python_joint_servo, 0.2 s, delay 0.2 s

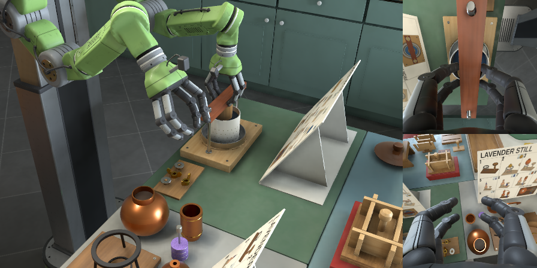R joints 8 -32 74 88 36 -109 125, 545 -264 1140, 64 -8 -77, -14 -99 0, 42, tips 18 -29 147, 18 29 147, -18 29 146, -18 -29 147. L joints -9 -33 78 63 52 -137 61, 430 142 978, 0 0 -100, -100 1 0, 34, tips 18 25 146, 18 -25 146, -18 -25 147, -18 25 147. Torso joints 821. Base. Camera 950 -974 1676, -39 73 -56, 88 48 1
right.servo_j([0.147, -0.562, 1.297, 1.536, 0.626, -1.910, 2.180])
right.gripper.move(0.042)
right.move_thumb(0.018, -0.029, 0.147)
right.move_index(0.018, 0.029, 0.147)
right.move_middle(-0.018, 0.029, 0.146)
right.move_ring(-0.018, -0.029, 0.147)
left.servo_j([-0.160, -0.583, 1.363, 1.094, 0.905, -2.396, 1.058])
left.gripper.move(0.034)
left.move_thumb(0.018, 0.025, 0.146)
left.move_index(0.018, -0.025, 0.146)
left.move_middle(-0.018, -0.025, 0.147)
left.move_ring(-0.018, 0.025, 0.147)
torso.move(0.821)
base.move(0.000, 0.000, 0.000)

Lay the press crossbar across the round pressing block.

left.servo_j([-0.159, -0.582, 1.360, 1.093, 0.904, -2.394, 1.054])
left.gripper.move(0.044)
left.move_thumb(0.018, 0.031, 0.146)
left.move_index(0.018, -0.031, 0.147)
left.move_middle(-0.018, -0.032, 0.147)
left.move_ring(-0.018, 0.032, 0.147)
